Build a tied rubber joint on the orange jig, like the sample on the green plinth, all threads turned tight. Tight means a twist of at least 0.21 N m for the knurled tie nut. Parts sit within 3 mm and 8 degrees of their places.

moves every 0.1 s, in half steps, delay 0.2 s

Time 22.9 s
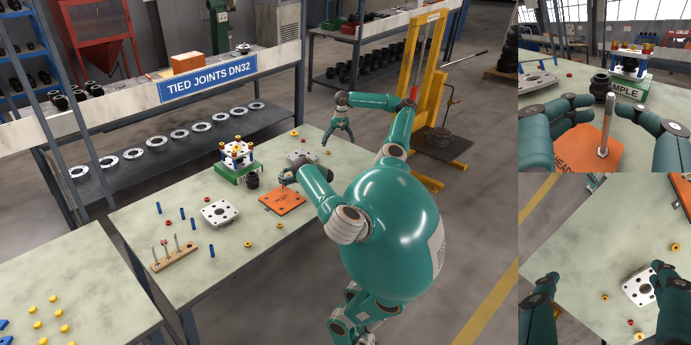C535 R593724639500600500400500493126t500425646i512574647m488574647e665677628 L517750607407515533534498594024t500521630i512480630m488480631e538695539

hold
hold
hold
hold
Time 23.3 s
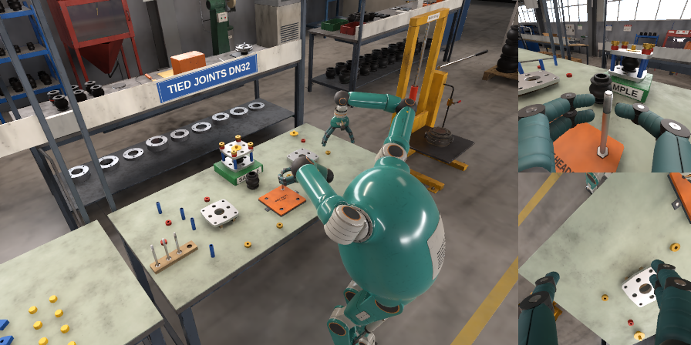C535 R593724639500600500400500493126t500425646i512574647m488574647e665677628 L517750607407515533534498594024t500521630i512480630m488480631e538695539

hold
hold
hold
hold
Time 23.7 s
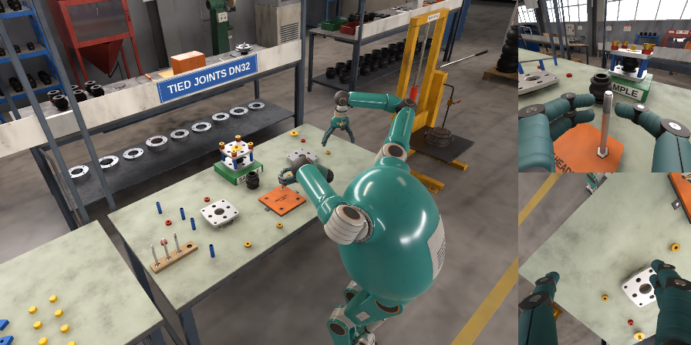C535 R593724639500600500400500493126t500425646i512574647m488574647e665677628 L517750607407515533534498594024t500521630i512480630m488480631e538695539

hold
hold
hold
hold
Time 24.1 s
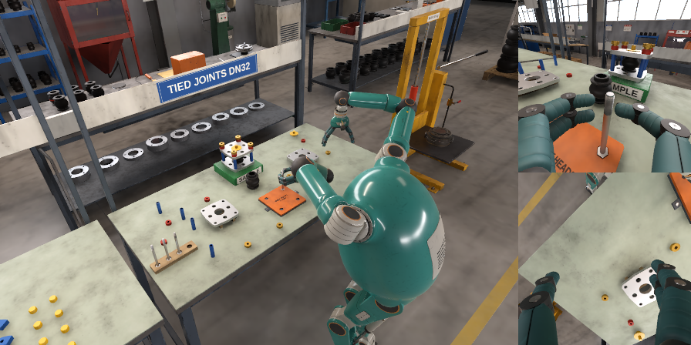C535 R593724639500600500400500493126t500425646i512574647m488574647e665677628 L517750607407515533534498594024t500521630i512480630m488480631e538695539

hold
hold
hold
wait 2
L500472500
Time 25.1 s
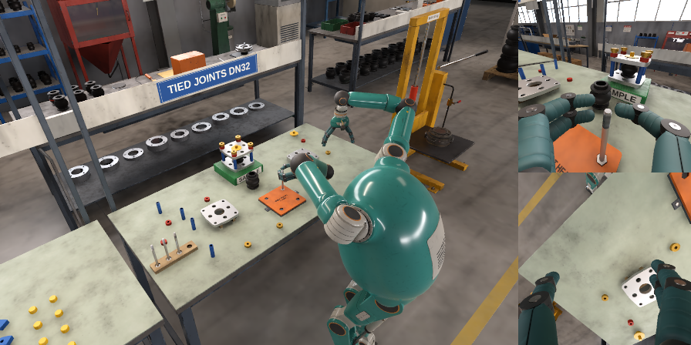C535 R593724639500600500400500493126t500425646i512574647m488574647e665677628 L516742607407515533534498594024t500521630i512480630m488480631e537691538

L408484457499478503500
L394504449499476503500
L392506446501476502500
L395506442501474502500
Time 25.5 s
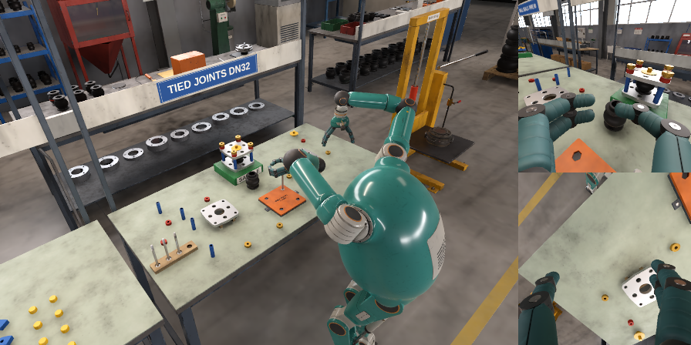C535 R593724639500600500400500493126t500425646i512574647m488574647e665677628 L501733600404514522522499598024t500521630i512480630m488480631e530682533

L396506441498474501500
L399508437498474501500
L401508433501474502500
L404508430501474502500
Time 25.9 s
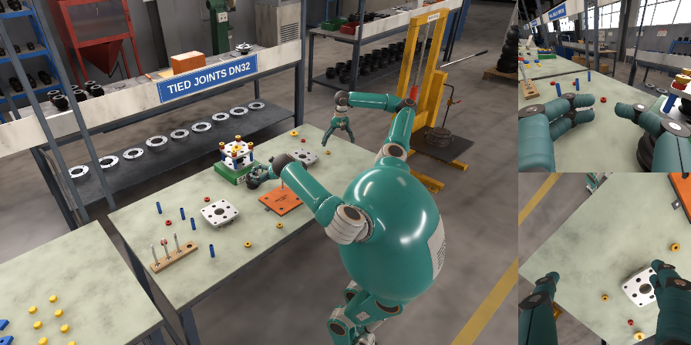C535 R593724639500600500400500493126t500425646i512574647m488574647e665677628 L479734587401514504504499600024t500521630i512480630m488480631e519684527

L406508429498476501500
L408512425498476501500
L412514420499474503500
L417516416499474503500
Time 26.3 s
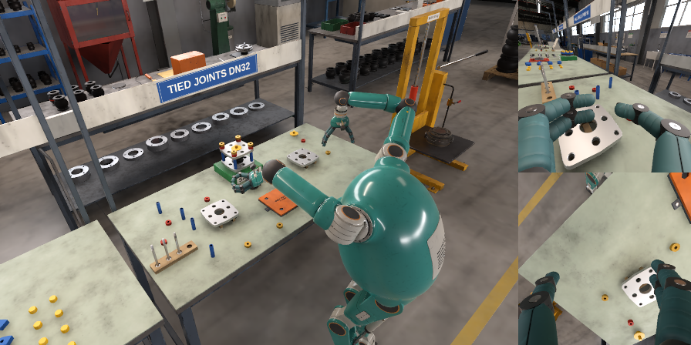C535 R593724639500600500400500493126t500425646i512574647m488574647e665677628 L458736571402513485485499599024t500521630i512480630m488480631e510686520

L420516414498474501500
L423516410500474500500
L426518408499476503500e473514467
L429518405499476503500
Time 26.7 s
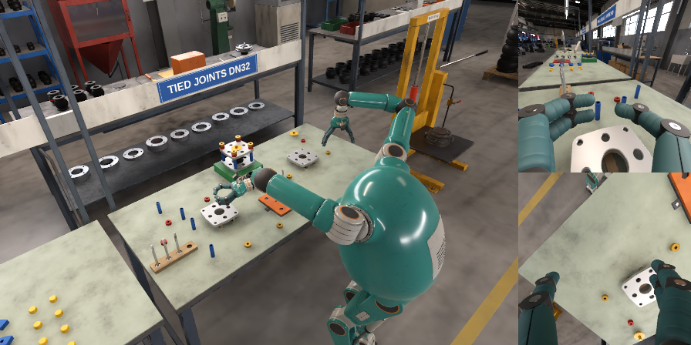C535 R593724639500600500400500493126t500425646i512574647m488574647e665677628 L440739552407511466466500594024t500521630i512480630m488480631e502689513

L432518403498476501500
L434516402498476501500
L439518401500476500500
L444518407500478500500
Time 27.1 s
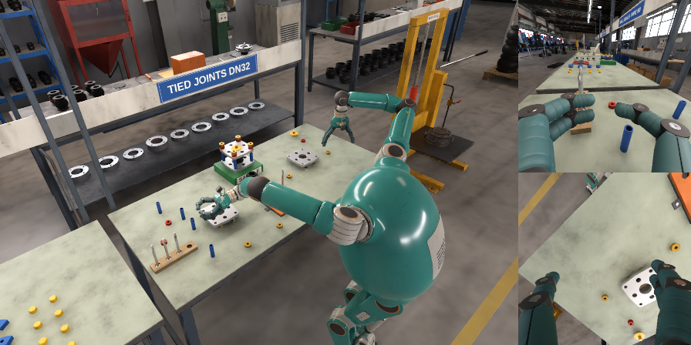C535 R593724639500600500400500493126t500425646i512574647m488574647e665677628 L425743531414510450449500586024t500521630i512480630m488480631e496693505

L452514417498480501500
L466510439498486501500
L479506462500490500500
L489504481
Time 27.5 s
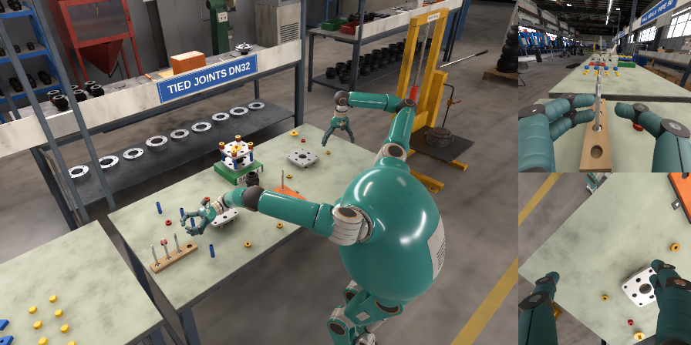C535 R593724639500600500400500493126t500425646i512574647m488574647e665677628 L414746511423509436436500577024t500521630i512480630m488480631e491698497

L495502491
hold
hold
hold
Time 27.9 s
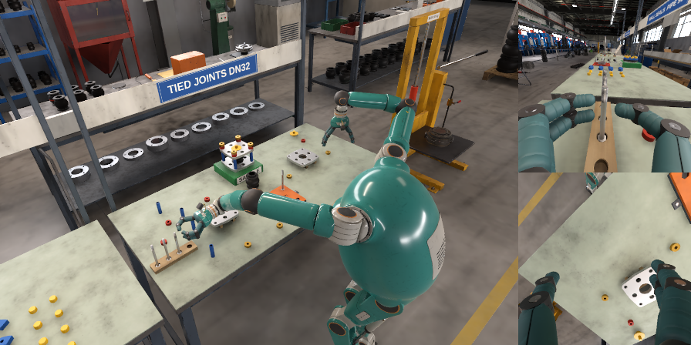C535 R593724639500600500400500493126t500425646i512574647m488574647e665677628 L412747507425509434434500575024t500521630i512480630m488480631e490700495

L491506491
L479512482
L476512477
L478508480
L481502483e495514487
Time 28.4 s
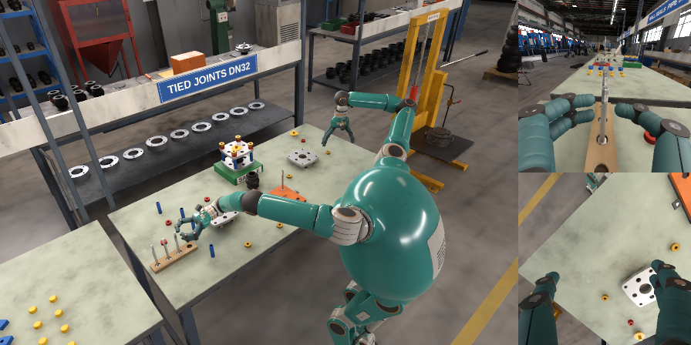C535 R593724639500600500400500493126t500425646i512574647m488574647e665677628 L409748506425509434434500575024t500521630i512480630m488480631e490701495

L486502487e494514485
L491500491
hold
hold
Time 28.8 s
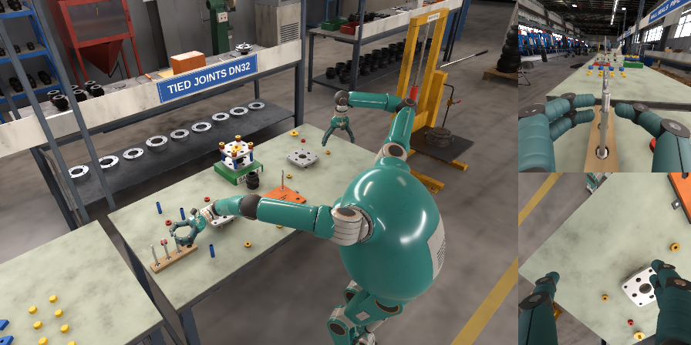C535 R593723639500600500400500493126t500425646i512574647m488574647e666677628 L405749502425509434434500575024t500521630i512480630m488480631e489704492

Lt500494500i500504500m500504500
Lm500505500
Lt500494500i500505501m500505500
Lt500496500i500505501m500505500
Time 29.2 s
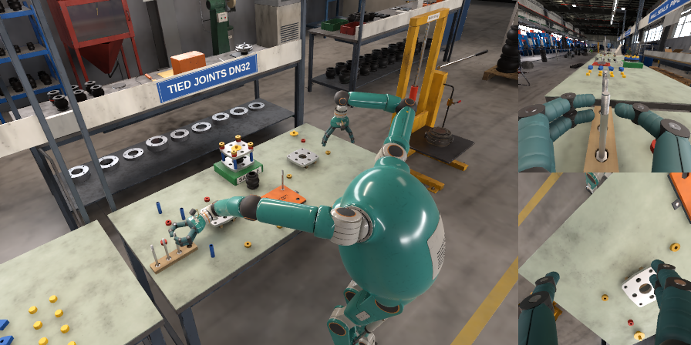C535 R593724639500600500400500493126t500425646i512574647m488574647e665677628 L405749501425509434434500575023t500521630i512480630m488480631e489704492

Li500505500m500505500
Lt500498500i500505500m500505500
Lt500497500i500506500m500505500
Lt500496500i500505500m500505500
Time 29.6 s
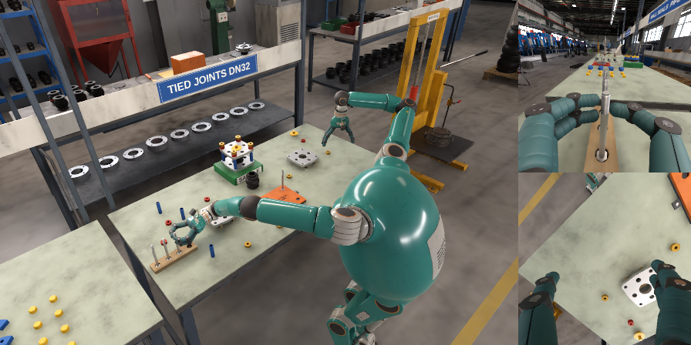C535 R593724639500600500400500493126t500425646i512574647m488574647e665677628 L405750501425509434434500575011t500514630i512486631m488486631e489704492

Li500505500m500505500
Lt500500499i500501499m500501499
Lt500498497i500502498m500502498
Lt500495496i500504497m500504497
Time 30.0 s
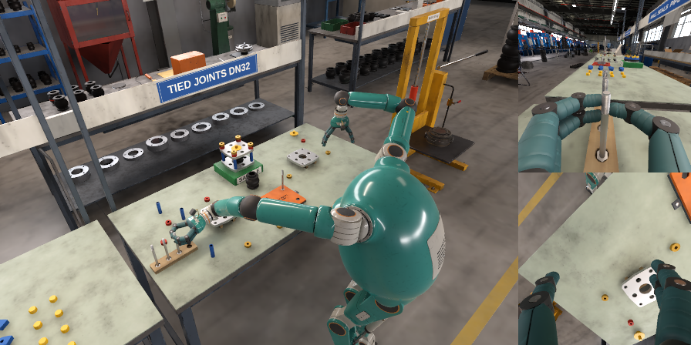C535 R593724639500600500400500493126t500425646i512574647m488574647e665677628 L405750501425509434434500575004t500512631i512491631m488490632e489704492

Lt500493496i500505497m500505497
Lt500494497
Lt500496498i500504498m500504498
Li500503499m500503499
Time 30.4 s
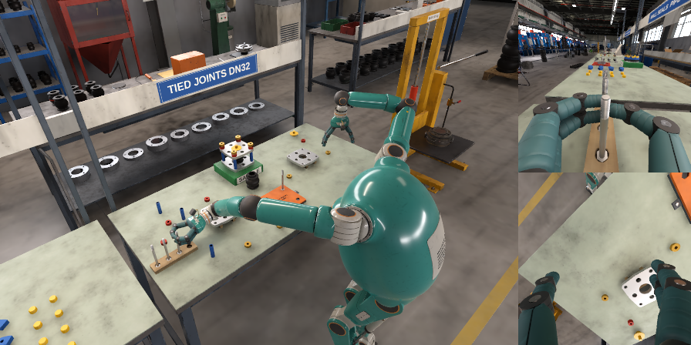C535 R593724639500600500400500493126t500425646i512574647m488574647e665677628 L405750501425509434434500575000t500509628i512494629m488493630e489704492

Lt500498500
Lt500498500m500503500
Li500503500
Li500502500m500502500
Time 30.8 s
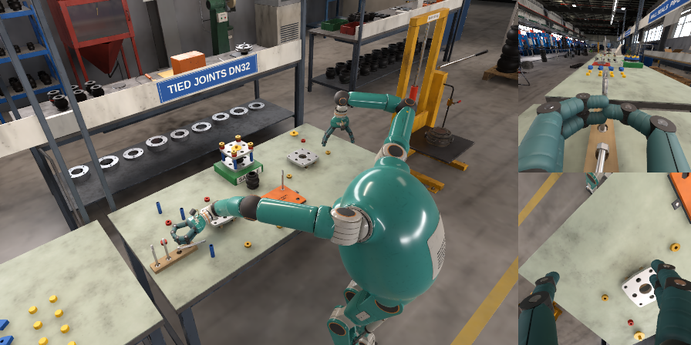C535 R593724639500600500400500493126t500425646i512574647m488574647e665677628 L405750501425509434434500575000t500506626i512497628m488496628e489704492

Lt500502501i500497501m500497501
Lt500509502i500490501m500490501
Lt500512502i500486501m500487501
Lm500489501
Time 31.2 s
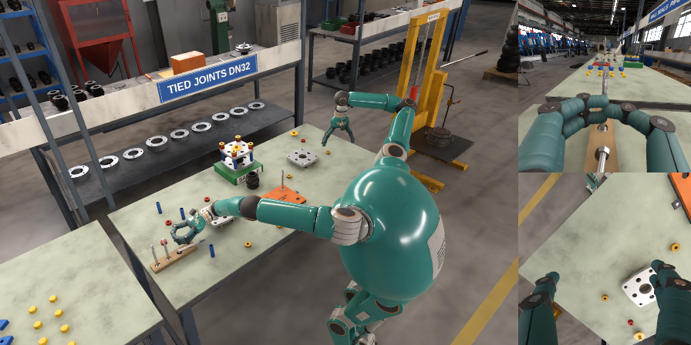C535 R593724639500600500400500493126t500425646i512574647m488574647e665677628 L405750501425509434434500575000t500507627i512496629m488496629e489704492

Li500493501
hold
hold
hold
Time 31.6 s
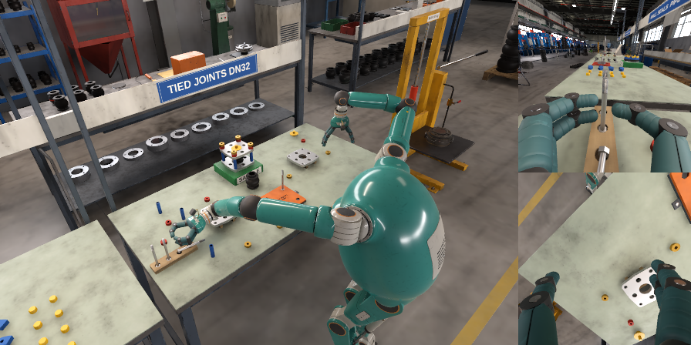C535 R593724639500600500400500493126t500425646i512574647m488574647e665677628 L405750501425509434434500575017t500518629i512483630m488484630e489704492

L505500504
L507500505t500494500i500505500m500505500
hold
Li500505500m500505500
L500500500t500496500i500505500m500505500
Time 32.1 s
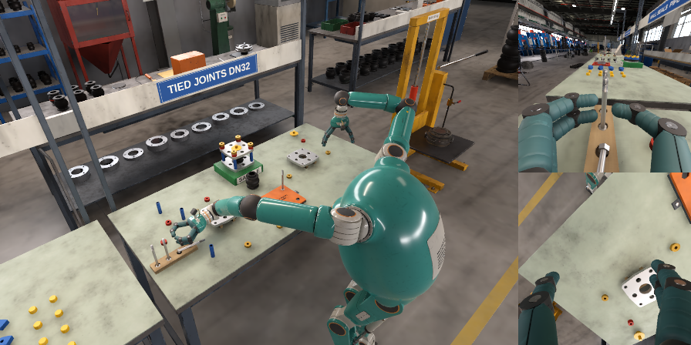C535 R593724639500600500400500493126t500425646i512574647m488574647e665677628 L406750502425509434434500575014t500516629i512485631m488485631e489704492

Li500505500m500505500
Lt500497500i500505500m500505500
Lt500497500i500505500m500505500
Lt500496500i500505500m500504500
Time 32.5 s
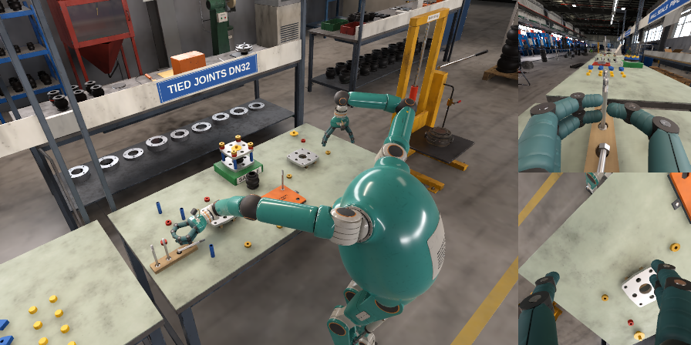C535 R593724639500600500400500493126t500425646i512574647m488574647e665677628 L406750502425509434434500575003t500511629i512491631m488491631e489704492

Lt500496500m500503500
Lt500501500i500501500m500501500
Lt500498499i500502499m500502499
Lt500496497i500504498m500504498
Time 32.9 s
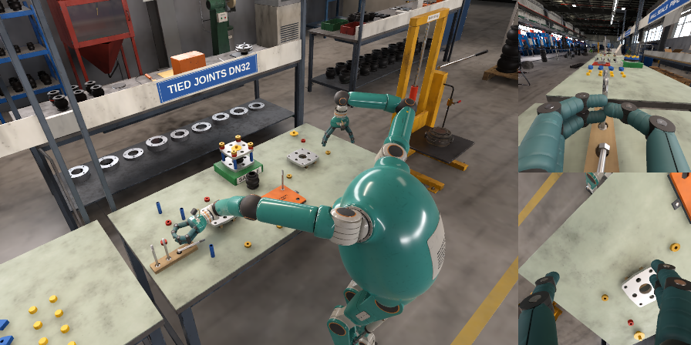C535 R593724639500600500400500493126t500425646i512574647m488574647e665677628 L406750502425509434434500575000t500508629i512496631m488495631e489704492

Lt500494496i500505497m500506497
Lm500504498
Lt500501499i500498499m500498499
Lt500509502i500490501m500490501
Lt500512502i500486501m500486501
hold
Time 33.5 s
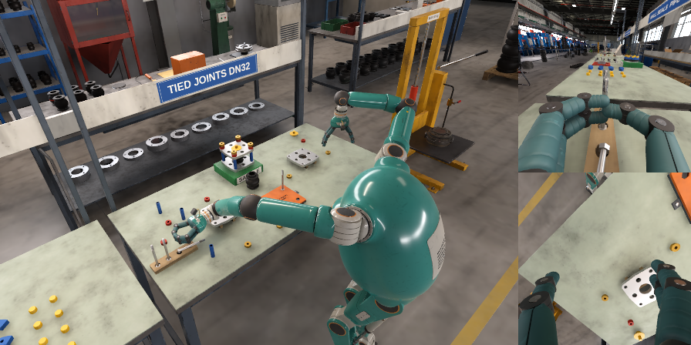C535 R593724639500600500400500493126t500425646i512574647m488574647e665677628 L406750502425509434434500575000t500506628i512497629m488497629e489704492

hold
hold
Lt500501500
Li500499500m500499500
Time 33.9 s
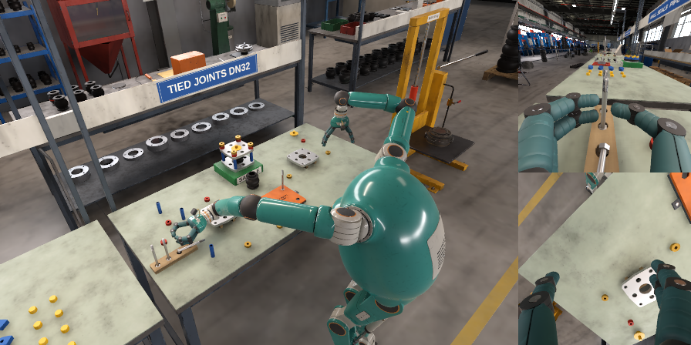C535 R593724639500600500400500493126t500425646i512574647m488574647e665677628 L406750502425509434434500575015t500517630i512485630m488485630e489704492

hold
L501500502
L505500504
L506500506t500494500i500505500m500505500
L505500504
Li500505500m500505500
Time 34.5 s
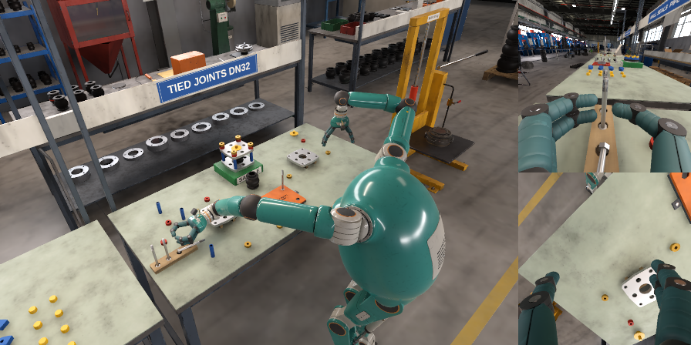C535 R593724639500600500400500493126t500425646i512574647m488574647e665677628 L406750503425509434434500575018t500518630i512483631m488483631e489704492

Lt500496500i500505500m500505500
Lt500497500i500505500m500505500
Lt500497500i500505500m500505500
Lt500496500i500505500m500505500
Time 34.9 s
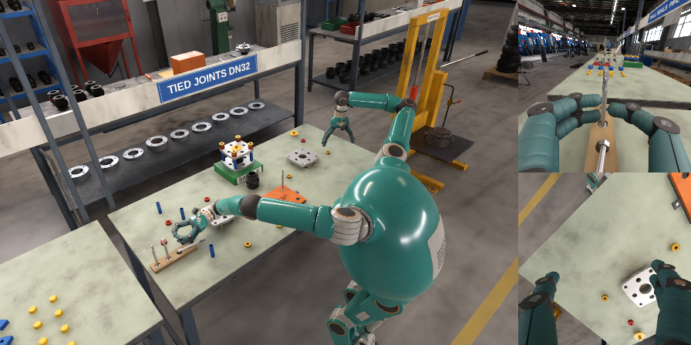C535 R593724639500600500400500493126t500425646i512574647m488574647e665677628 L407750503425509434434500575007t500512630i512488631m488488631e489704492

Lt500496500i500505500m500505500
Lt500496500
Lt500499498i500502499m500502499
Lt500496497i500503498m500503498
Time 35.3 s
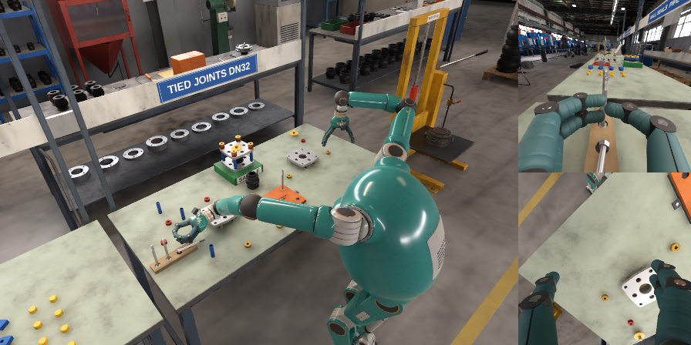C535 R593724639500600500400500493126t500425646i512574647m488574647e665677628 L407750503425509434434500575000t500508630i512494631m488494631e489704492

Lt500494496i500505497m500505497
Lm500505497
L500490500t500498499i500502499m500502499
L500464500t500501500i500501500m500501500
L499440498503498498500i500500501m500500501
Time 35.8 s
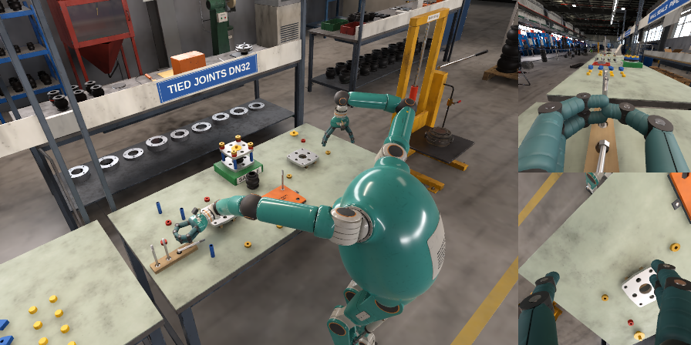C535 R593724639500600500400500493126t500425646i512574647m488574647e665677628 L407750503425509434434500575000t500505628i512497630m488497630e489704492

L502438495510496490500t500505501i500495501m500495501
L505450493519494480500t500511502i500487501m500488501
L507474492524492473500t500514501i500485500m500485500
L509496488527490471500i500487500m500487500
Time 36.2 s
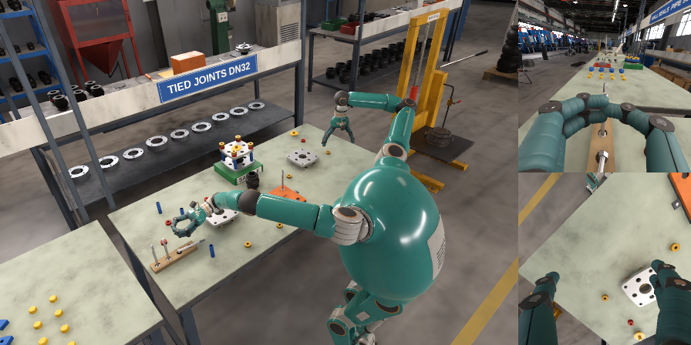C535 R593724639500600500400500493126t500425646i512574647m488574647e665677628 L407740502427514434433500574000t500507629i512496630m488496630e488695489

L514504488530488472500
L519504489530484472500
L526504490529480475500
L531506490530474476500
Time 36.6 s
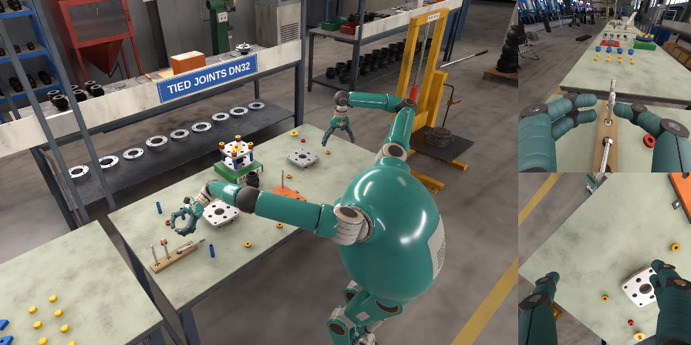C535 R593724639500600500400500493126t500425646i512574647m488574647e665677628 L410738500437541434428499569021t500520630i512481631m488482631e487687482

L536506491530470476500
L540506494531466478500
L542506497533460482500
L542508502533454486500
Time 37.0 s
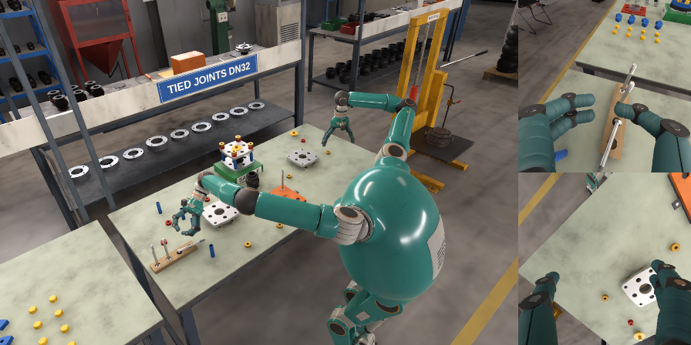C535 R593724639500600500400500493126t500425646i512574647m488574647e665677628 L417739498459566437416499555024t500521630i512480631m488480631e486685478

L542510506533448489500
L541510512532444491500
L537510516529438495500
L530512520527432499500
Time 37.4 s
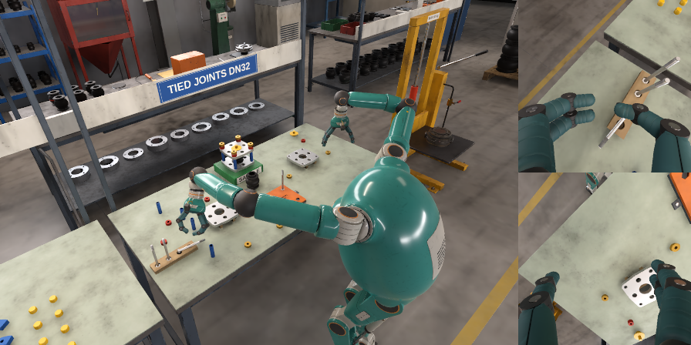C535 R593724639500600500400500493126t500425646i512574647m488574647e665677628 L427742499486584447403499524024t500521630i512480631m488480631e486686476

L521514525524428503500
L515514526522424506500
L506514527518418508500
L497514524514416508500
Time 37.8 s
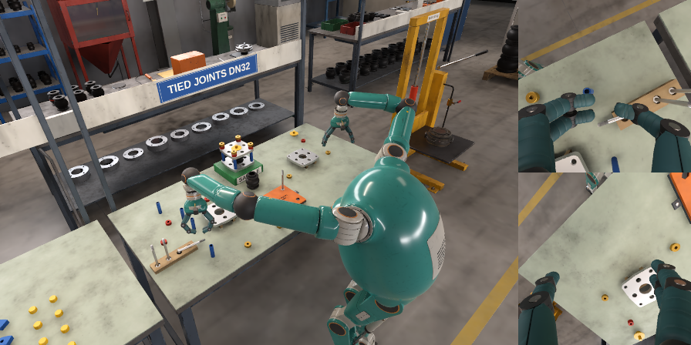C535 R593724639500600500400500493126t500425646i512574647m488574647e665677628 L434744504509593465403500475024t500521630i512480631m488480631e485689476

L490514524509414509500
L485514522508412510500
L481512520506410510500
L479512516505410509500
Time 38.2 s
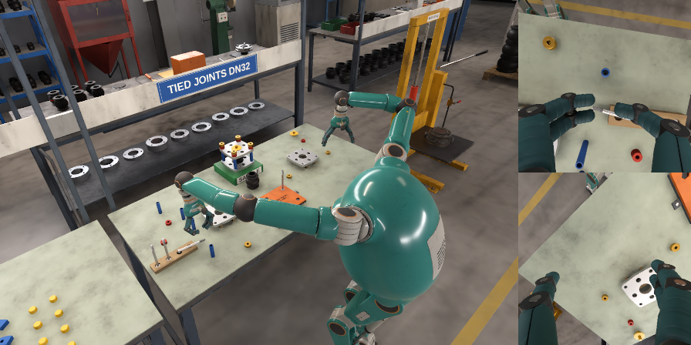C535 R593724639500600500400500493126t500425646i512574647m488574647e665677628 L434747510518597484436500423024t500521630i512480631m488480631e485692477

L476512514502410508500
L475512512500410504500
L474512510500416504500
L477510508499428503500
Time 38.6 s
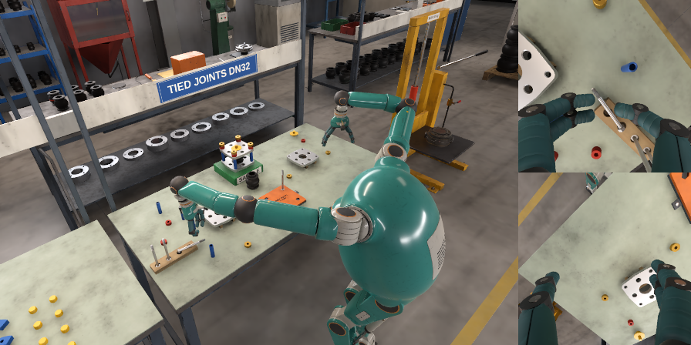C535 R593724639500600500400500493126t500425646i512574647m488574647e665677628 L429750514517599500498500400024t500521630i512480631m488480631e485695479

L482506505499448503500
L489504504498466501500
L494502501500482500500
L498502501500494500500
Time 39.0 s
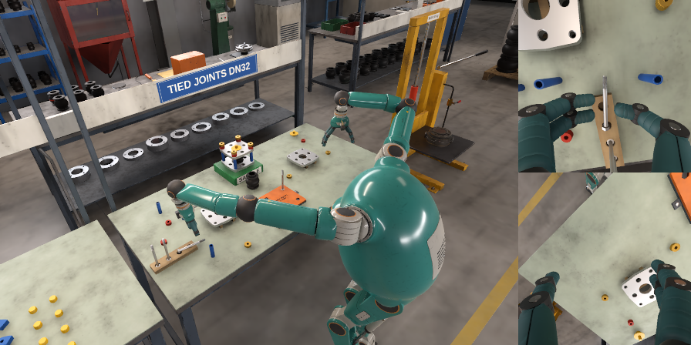C535 R593724639500600500400500493126t500425646i512574647m488574647e665677628 L425752516513599507548500413024t500521630i512480631m488480631e486697483

L499500498
hold
hold
hold
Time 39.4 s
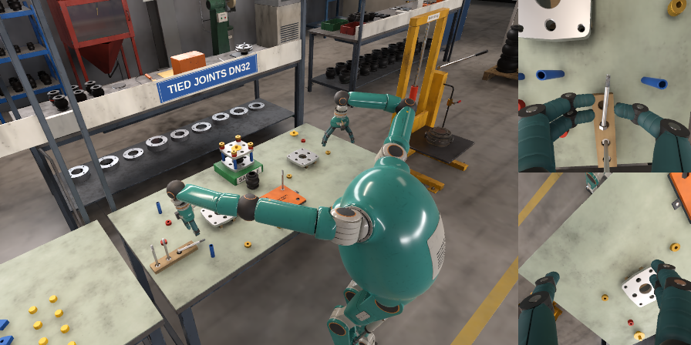C535 R593724639500600500400500493126t500425646i512574647m488574647e665677628 L424752516512599508556500417024t500521630i512480631m488480631e486698485

L504514503497500506500
L508528502494502510500
L512538500493504513500
L511542503492504514500e496490459
